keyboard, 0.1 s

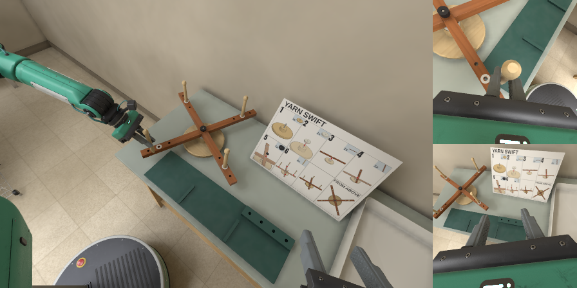R 162 287 36, 24 64 73, 95 0 -30, 56. L -225 611 433, 63 76 -15, -23 0 -97, 14. Base. Camera 779, 3 82 58, 100 -4 0

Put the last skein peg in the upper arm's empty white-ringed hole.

L> d3 f2 w11 x14
